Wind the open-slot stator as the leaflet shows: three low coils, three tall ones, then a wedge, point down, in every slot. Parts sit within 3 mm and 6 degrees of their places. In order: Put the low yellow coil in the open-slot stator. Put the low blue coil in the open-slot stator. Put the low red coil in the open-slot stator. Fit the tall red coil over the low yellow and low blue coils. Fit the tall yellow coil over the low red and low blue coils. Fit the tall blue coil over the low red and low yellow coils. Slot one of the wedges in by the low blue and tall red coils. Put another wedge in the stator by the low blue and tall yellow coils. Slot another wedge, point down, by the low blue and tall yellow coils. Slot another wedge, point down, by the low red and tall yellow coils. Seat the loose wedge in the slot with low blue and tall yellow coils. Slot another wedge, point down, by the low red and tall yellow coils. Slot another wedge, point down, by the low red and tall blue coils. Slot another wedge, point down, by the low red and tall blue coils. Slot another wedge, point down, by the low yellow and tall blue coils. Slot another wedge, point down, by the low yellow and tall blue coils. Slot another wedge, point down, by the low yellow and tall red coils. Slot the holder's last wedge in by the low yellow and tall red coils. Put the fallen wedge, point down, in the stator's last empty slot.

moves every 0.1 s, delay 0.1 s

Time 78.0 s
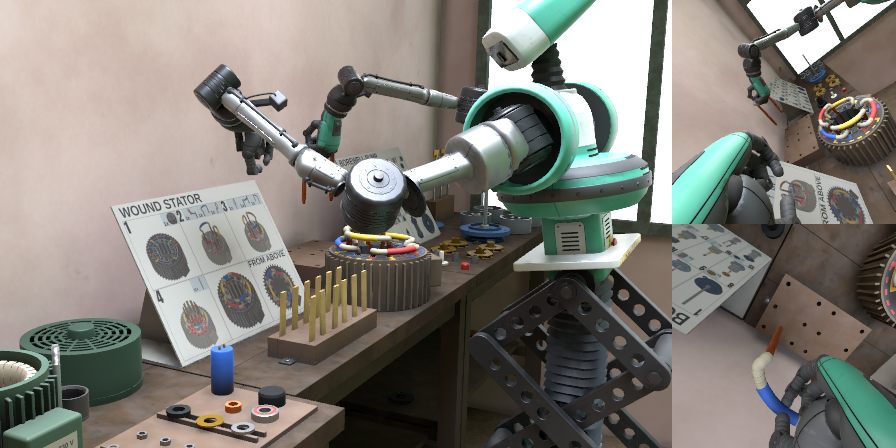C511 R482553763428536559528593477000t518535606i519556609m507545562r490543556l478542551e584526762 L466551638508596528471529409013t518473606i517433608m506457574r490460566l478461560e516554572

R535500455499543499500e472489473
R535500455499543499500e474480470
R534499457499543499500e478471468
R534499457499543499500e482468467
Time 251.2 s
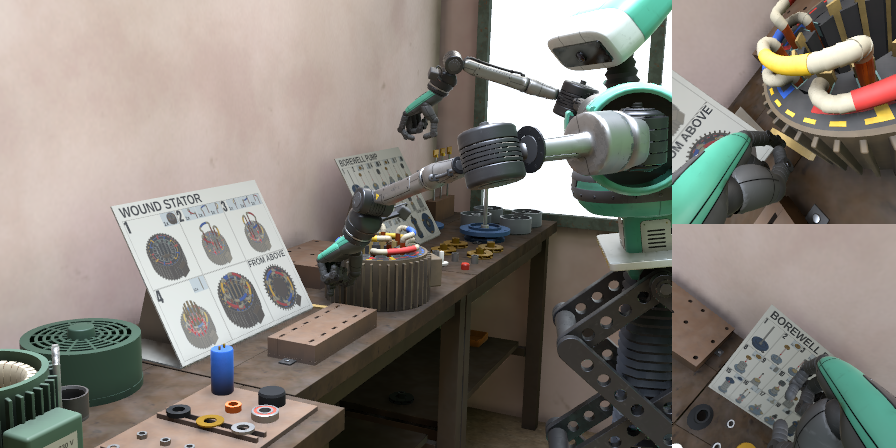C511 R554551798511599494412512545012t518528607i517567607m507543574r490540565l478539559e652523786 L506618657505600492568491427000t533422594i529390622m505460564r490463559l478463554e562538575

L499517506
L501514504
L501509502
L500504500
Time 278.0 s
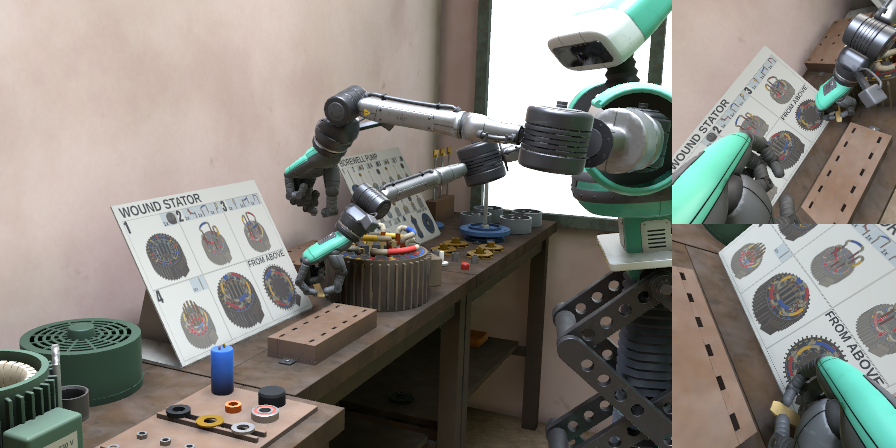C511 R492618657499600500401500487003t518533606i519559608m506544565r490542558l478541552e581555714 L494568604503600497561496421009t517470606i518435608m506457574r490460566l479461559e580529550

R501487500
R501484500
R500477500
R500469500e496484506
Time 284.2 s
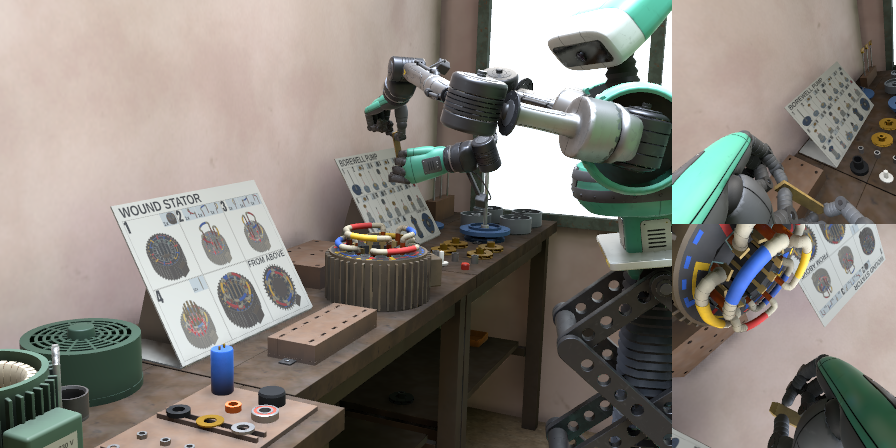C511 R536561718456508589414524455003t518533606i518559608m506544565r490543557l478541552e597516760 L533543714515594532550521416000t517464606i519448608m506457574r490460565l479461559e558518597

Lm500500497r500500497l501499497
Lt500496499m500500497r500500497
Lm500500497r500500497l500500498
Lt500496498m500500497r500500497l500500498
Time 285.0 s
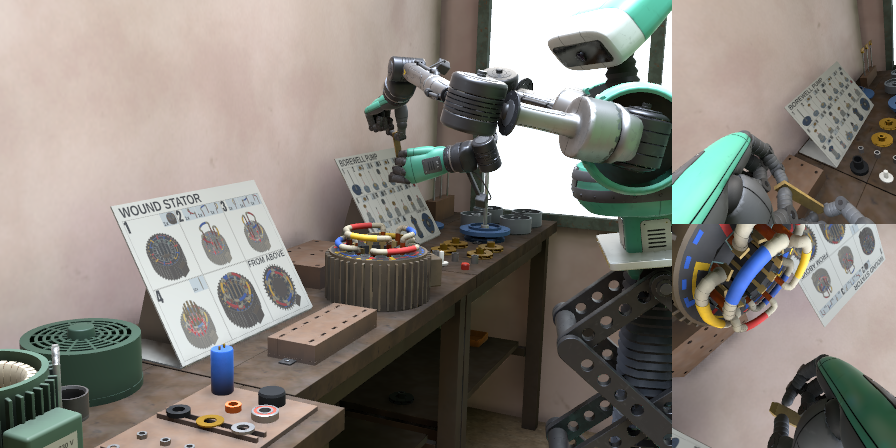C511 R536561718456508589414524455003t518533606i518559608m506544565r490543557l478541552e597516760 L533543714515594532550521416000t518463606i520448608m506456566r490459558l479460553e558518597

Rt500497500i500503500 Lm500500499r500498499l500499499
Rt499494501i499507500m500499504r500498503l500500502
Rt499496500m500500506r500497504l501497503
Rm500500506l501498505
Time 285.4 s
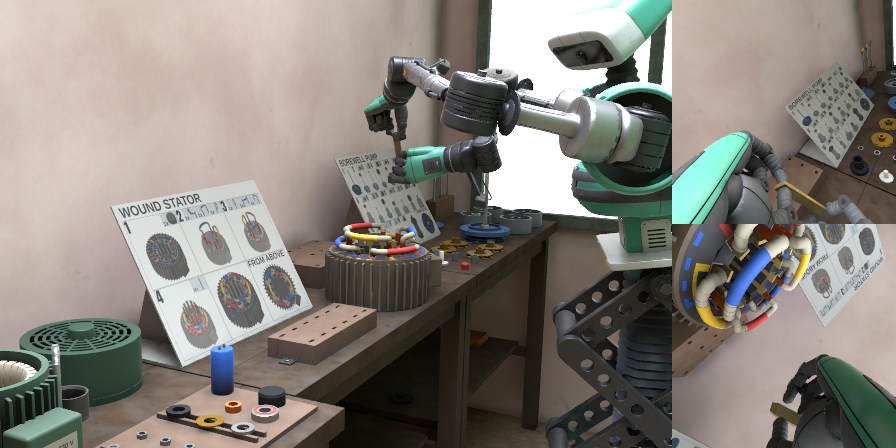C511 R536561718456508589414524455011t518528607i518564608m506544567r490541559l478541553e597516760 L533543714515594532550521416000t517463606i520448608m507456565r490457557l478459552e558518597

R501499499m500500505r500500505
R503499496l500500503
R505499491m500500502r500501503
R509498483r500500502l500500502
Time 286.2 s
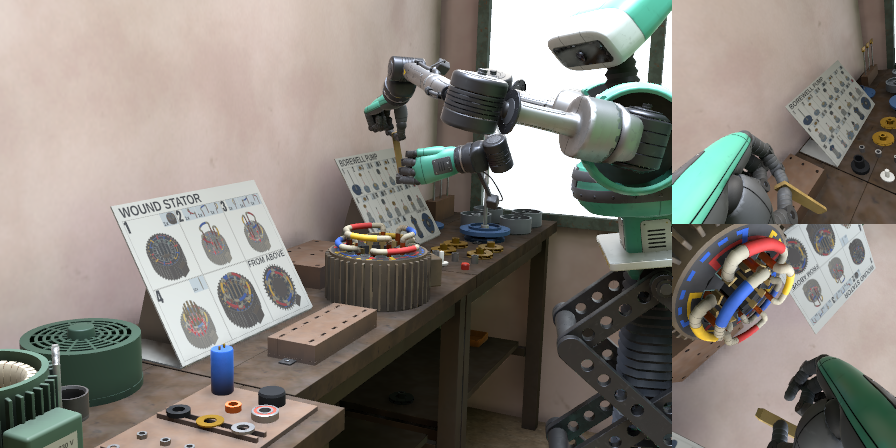C511 R541560709455508589414524455013t517527606i517567608m506544574r490540566l478539560e592517754 L532543714514594531551520416000t517463606i520448608m507456565r490457557l478459552e558517597

R501499499 L480500488492487508500
R501499503498501501500 L472500484489484509500
R501498508495501501500 L469500482487482508500
R501494521488503500500 L472500484488483507500
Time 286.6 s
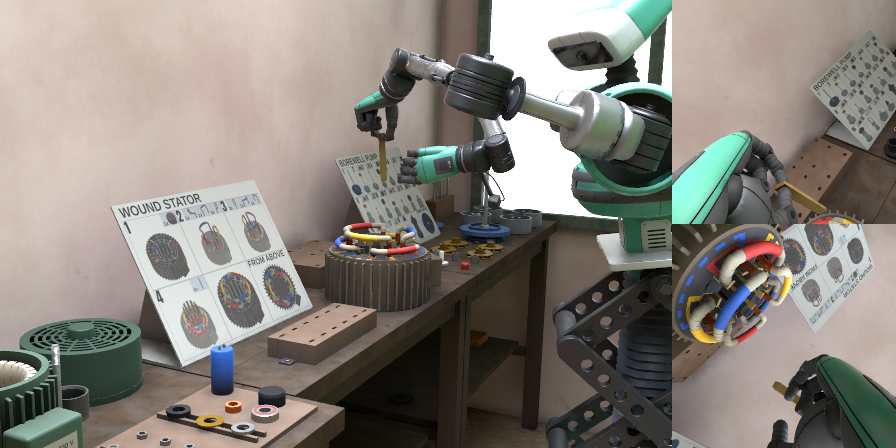C511 R541560709456509589413522455013t517527606i517567608m506544574r490540566l478539560e591517753 L522544708499598521564517425000t517463606i520448608m507456565r490457557l478459552e559511597

R501490536480505500500e537500543 L478502488490487505500
R501487551472508500500e555502553 L488510494494493503500
R502485561467510500500e570508554 L495520498497497501500
R502484566466513500500e575512547 L499531499e497507501
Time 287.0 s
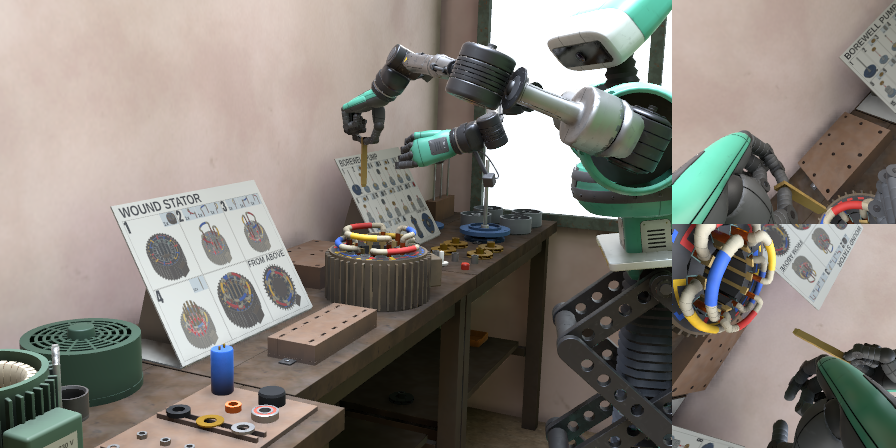C511 R542557725464537586410509458013t517527606i517567608m506544574r490540566l478539560e605518769 L514547703491599509574513434000t517463606i520448608m507456565r490457557l478459552e560507600

R502484567466515500500e572513534 L500539500e497510499
R501485567466517499500e562512522 L500542500
R501485567467519498500 L500543500
R501485568468521498500 L500540500
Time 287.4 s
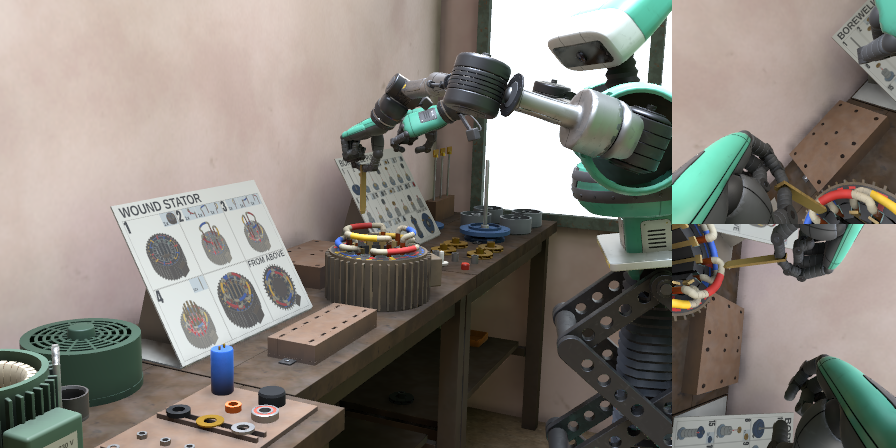C511 R543553752482575564402494479013t517527606i517567608m506544574r490540566l478539560e634523784 L514563703491599508574512434000t517463606i520448608m507456565r490457557l478459552e559511600

R502486568469522498500 L501537499
R501487568471523497500 L500523500
R501487567472525496500 L500511500
R502488565475525496500 L500503500
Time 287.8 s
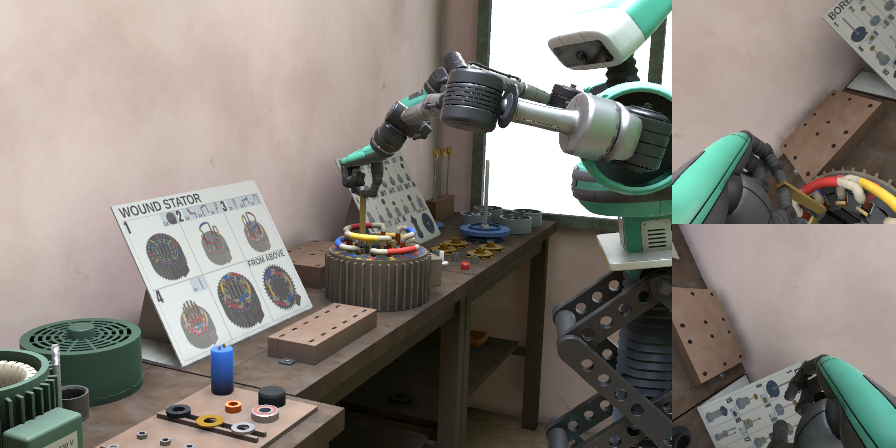C511 R544548779500596528401496513013t517527606i517567608m506544574r490540566l478539560e646526786 L514575703492599509574512434000t517463606i520448608m507456565r490457557l478459552e557517601

R502489560478524496500
R502492546484519496500e487492497
R501495531489513497500e489493497
R501497516495507498500e494495498
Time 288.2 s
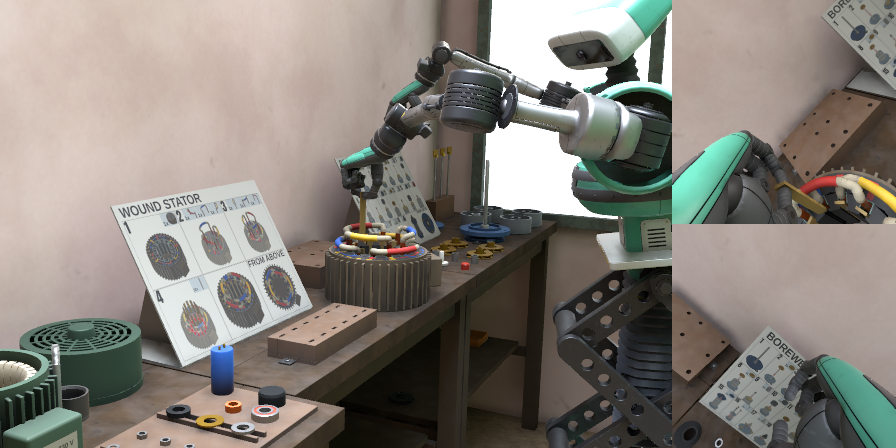C511 R545544799510599497410511542013t517527606i517567608m506544574r490540566l478539560e642524785 L514576703491599508574512434000t517463606i520448608m507456565r490457557l478459552e557517601

R500499506499503499500
R500498501501501500500
R500499500
hold
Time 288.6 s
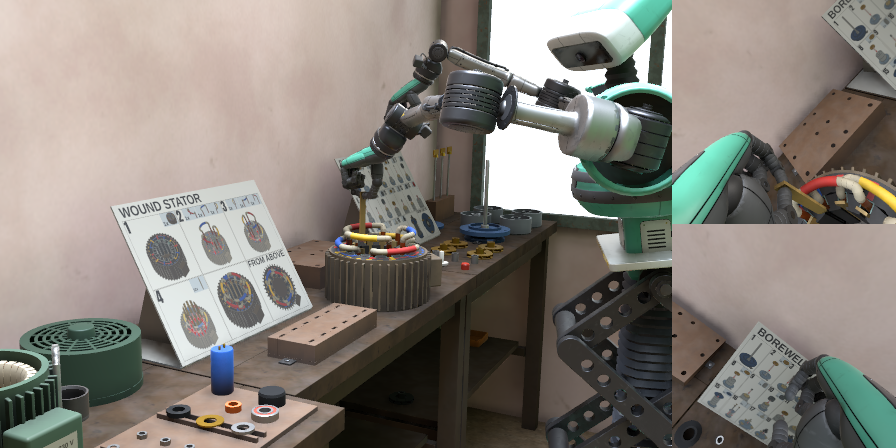C511 R545544802511599494412513545013t517527606i517567608m506544574r490540566l478539560e640522785 L514576703492599509574512434000t517463606i520448608m507456565r490457557l478459552e557518601

hold
L499501500500499500500
L499501501500497501500
L498502502501495501500
L498502502501495501500
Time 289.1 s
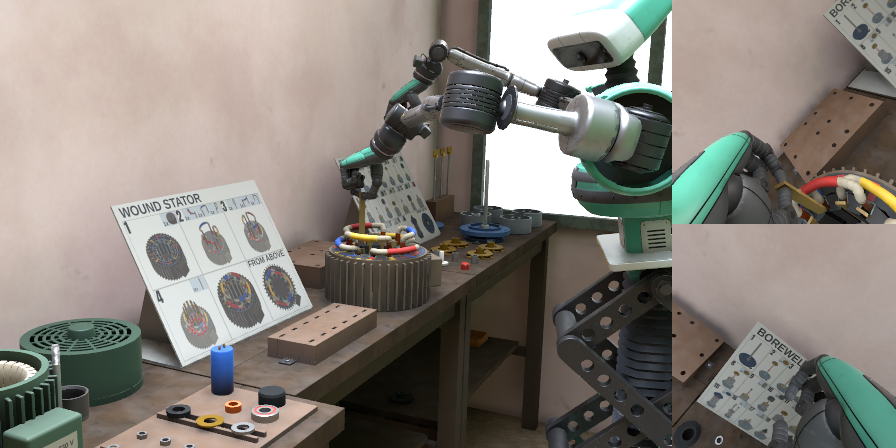C511 R545544802511599494412512545013t517527606i517567608m506544574r490540566l478539560e640522785 L514576703491599508575512436000t517463606i520448608m507456565r490457557l478459552e557518601

L498503502501495500500
L498503501500496500500e500499506
L499504500e500499504
L500505500e500500502
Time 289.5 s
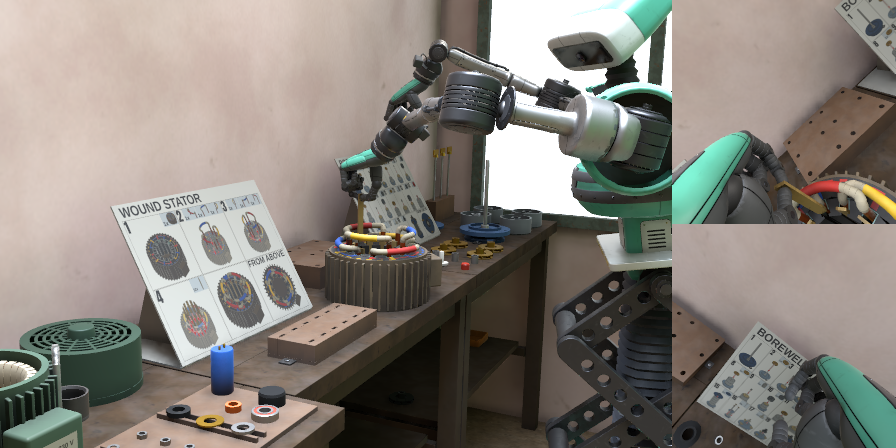C511 R545544802511599494412512545013t517527606i517567608m506544574r490540566l478539560e640522785 L513577704490599509580513441000t517463606i520448608m507456565r490457557l478459552e557518603

L501507500
L500507500
L500508500
L500506500
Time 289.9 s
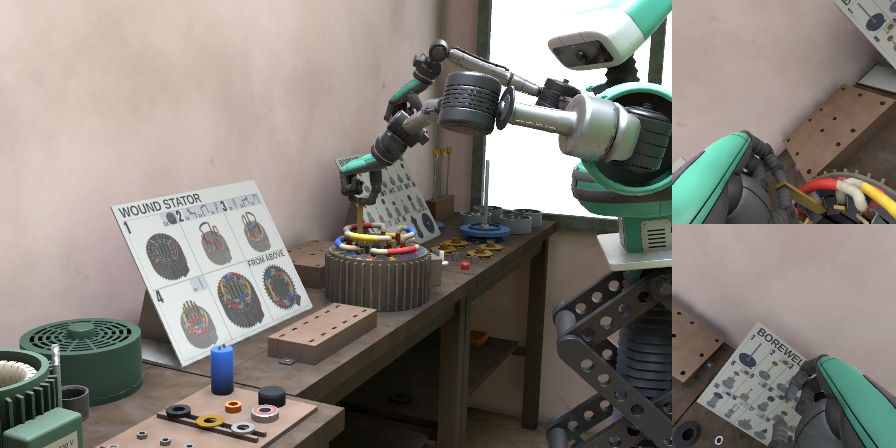C511 R545544802511599494412512545013t517527606i517567608m506544574r490540566l478539560e640522785 L513580704490599508580513441000t517463606i520448608m507456565r490457557l478459552e557519604

L500503500
hold
hold
hold
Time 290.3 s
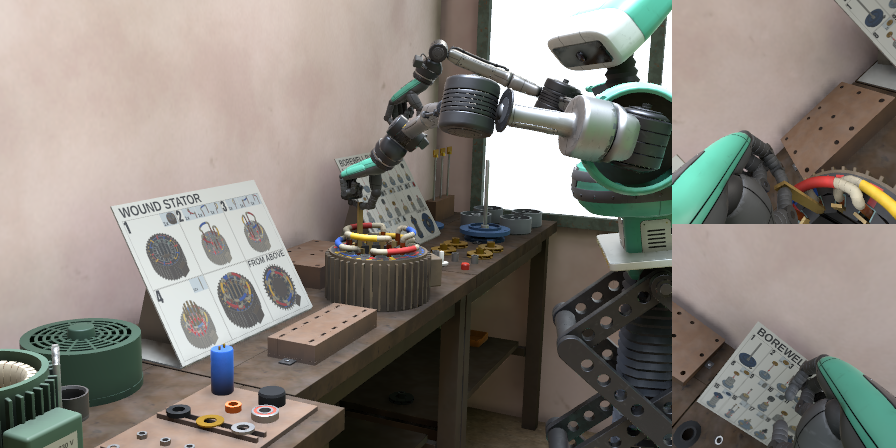C511 R545544802511599494412512545013t517527606i517567608m506544574r490540566l478539560e640522785 L513582704490599508580513441000t517463606i520448608m507456565r490457557l478459552e557520604

L500504500
L500510500
L500517499501500500500
L500519499
L500514499
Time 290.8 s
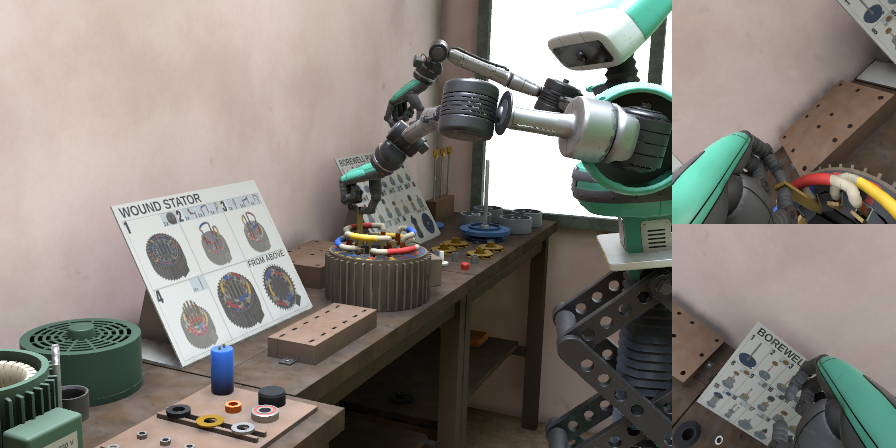C511 R545544802511599494412512545013t517527606i517567608m506544574r490540566l478539560e640522785 L513586704490599509580514441000t517463606i520448608m507456565r490457557l478459552e556522604

L500506500t501498499
L500502500t500499500i500501500
Lt500501500i500499500
Lt500501500i500498500
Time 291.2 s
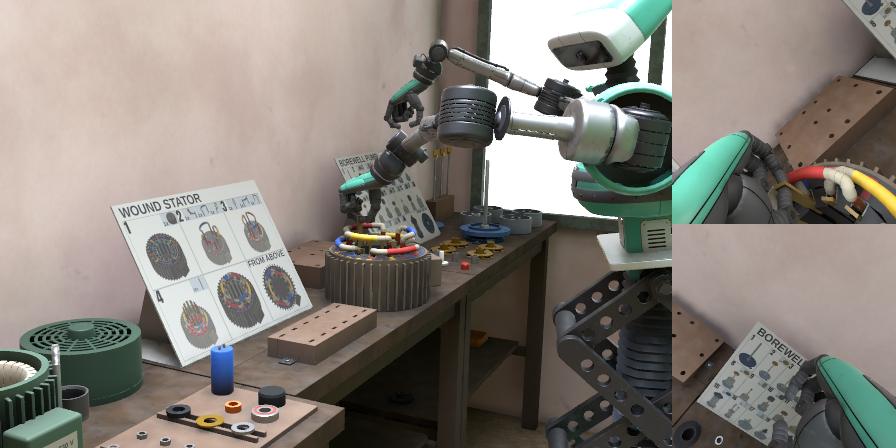C511 R545544802511599494412512545013t517527606i517567608m506544574r490540566l478539560e640522785 L512589704490599509580514441000t518464606i520448608m507456565r490457557l478459552e556524604

Lt500502500i500498500
Lt500503500i500498500
Lt500506500i499493500m500500501r500501501l500501501
Lt500505501i499491500m500501505r500502503l501502503
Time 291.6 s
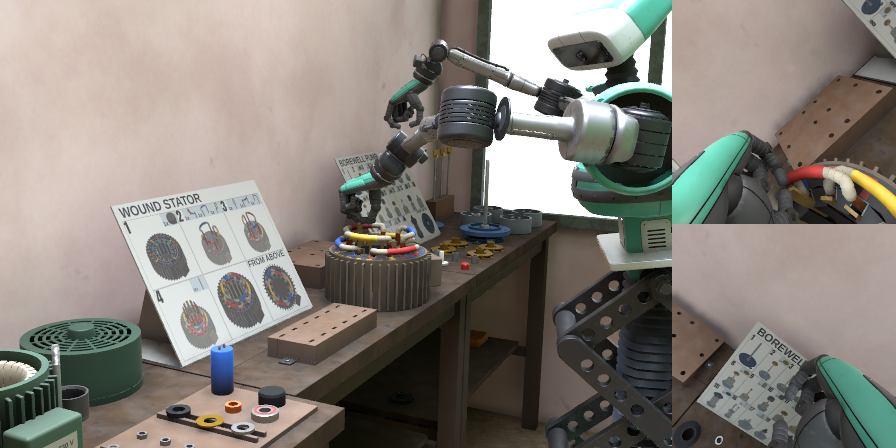C511 R545544802511599494412512545013t517527606i517567608m506544574r490540566l478539560e640522785 L513590704490599509580514441000t517466606i519446608m507456565r490457557l478459552e556524604

L500500500t500502500i499493500m500500506r500503504l501502503
L500499499t500499500m500500506r500501506l500501505
L500493497m500500504l500500504e501493497
L499485492m500500503r500499503e502488492
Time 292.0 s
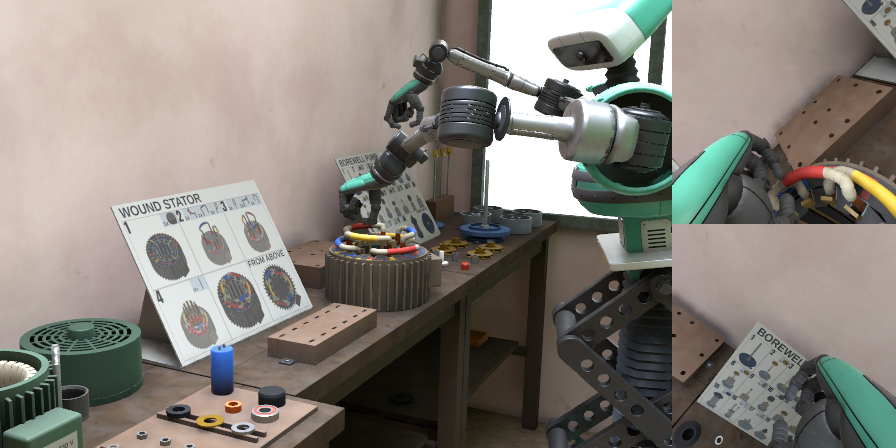C511 R545544802511599494412512545013t517527606i517567608m506544574r490540566l478539560e640522785 L512590704490599509580514441008t517470606i518437608m507456571r491460562l479461556e556524604

L497482480r500500502l500500502
L495483467t500503500i499497500
L493483452t499508500i498492499
L491482443t499512500i498487499e512491449
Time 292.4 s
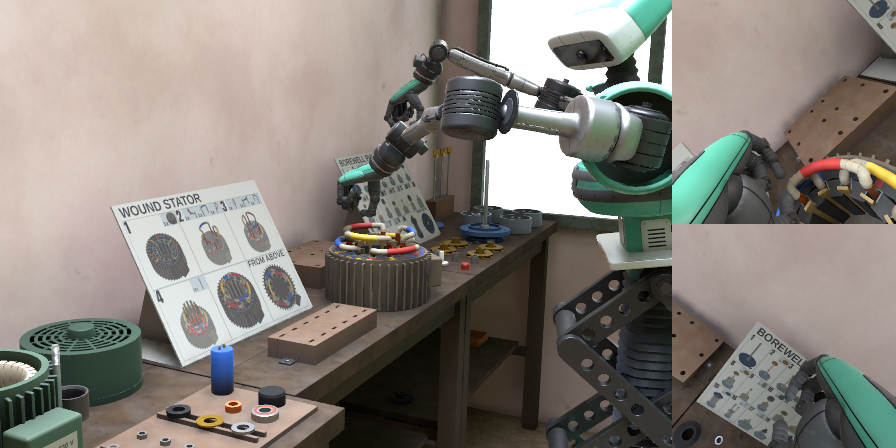C511 R545544802511599494412512545013t517527606i517567608m506544574r490540566l478539560e640522785 L511583696489599509580514441008t517470606i518436608m507456574r491460565l478461559e557520596

L490482438t498511501i499489500e517490447
L491482437e520493450
L491482437499500499500t500503500e524496450
L491482438
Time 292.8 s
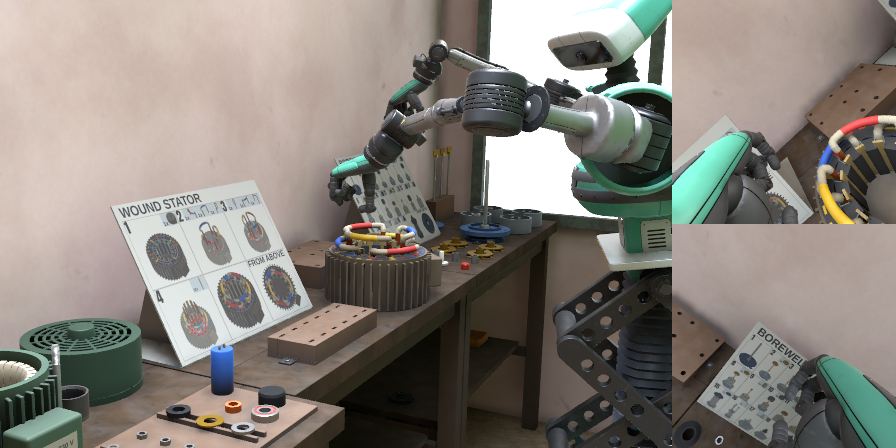C511 R545544802511599494412513545013t517527606i517567608m506544574r490540566l478539560e640522785 L508576672489599510580515442028t516483607i516423608m507456574r491460566l478461559e564517575

L491482439
L492484442
L493487453
L495490466
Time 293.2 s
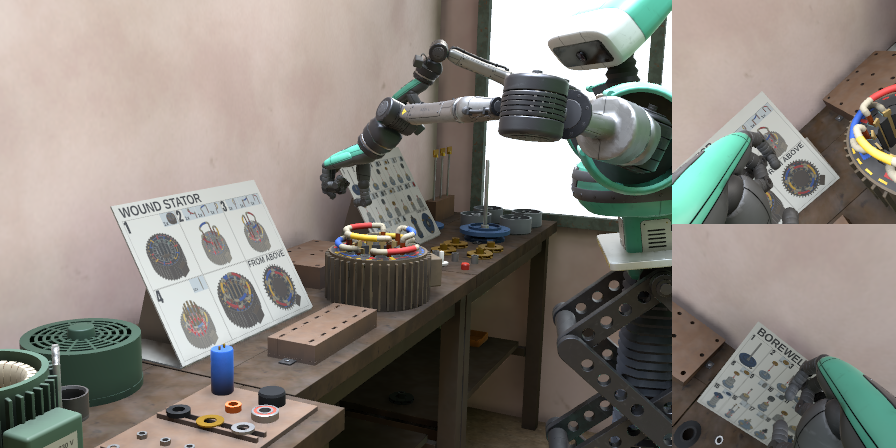C511 R545544802511599494412512545013t517527606i517567608m506544574r490540566l478539560e640522785 L504569648490599510580514442029t516483607i516423608m507456574r491460566l478461559e575518557

L497494481
L498497492
hold
hold
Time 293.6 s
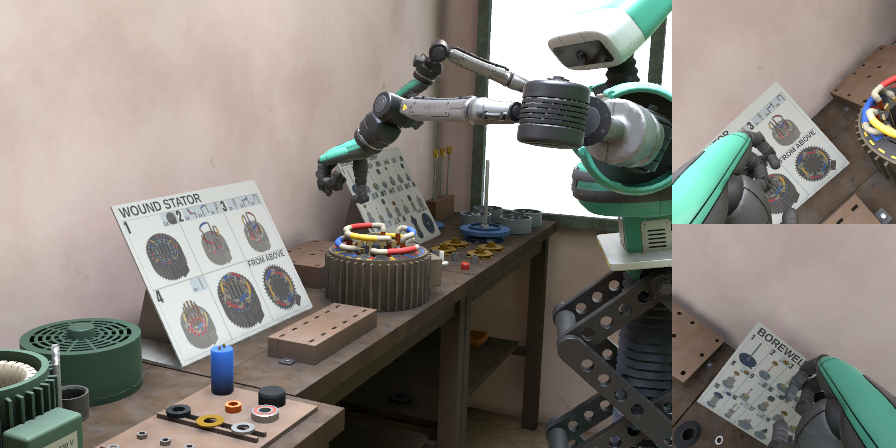C511 R545544802511599494412512545013t517527606i517567608m506544574r490540566l478539560e640522785 L503566638490599510580514441029t516483607i516423608m507456574r491460566l478461559e580520552

hold
hold
hold
hold
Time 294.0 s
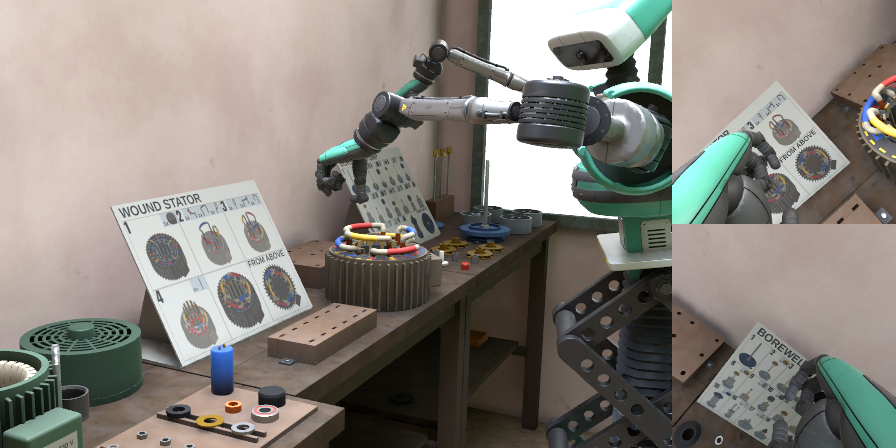C511 R545544802511599494412512545013t517527606i517567608m506544574r490540566l478539560e640522785 L503566638490599509580514441029t516483607i516423608m507456574r491460566l478461559e579520552

hold
hold
hold
hold
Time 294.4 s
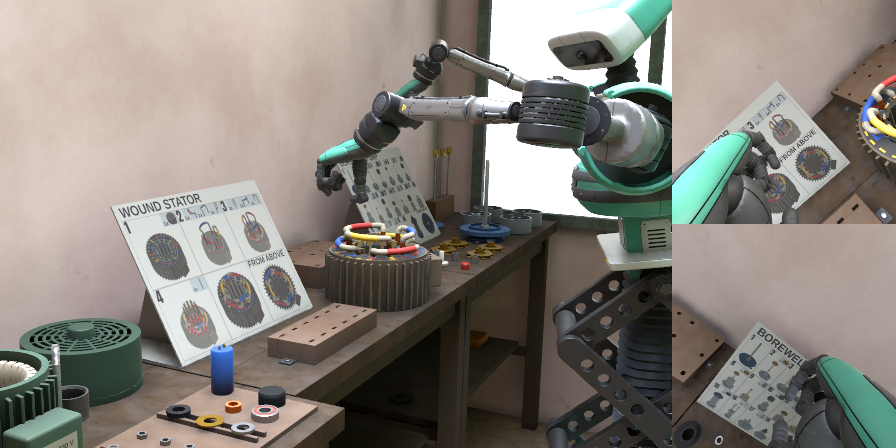C511 R545544802511599494412512545013t517527606i517567608m506544574r490540566l478539560e640522785 L503566638490599509580514441029t516483607i516423608m507456574r491460566l478461559e579520552

done
